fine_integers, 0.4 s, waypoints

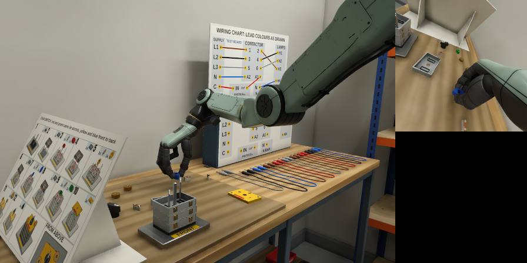R 704 193 66, -7 0 -100, 9 100 0, 13, tips 19 40 148, 31 71 150, 8 73 149, -13 51 68. Base. Camera -262 517 399, 91 -37 -19, -38 -93 2
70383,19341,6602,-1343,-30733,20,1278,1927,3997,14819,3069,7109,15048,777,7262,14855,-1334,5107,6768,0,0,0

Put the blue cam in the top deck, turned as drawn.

70413,19348,10959,-1337,-30668,-97,18,2194,4915,14602,2903,6315,14821,758,7104,14793,-1330,5058,6793,75,0,-8
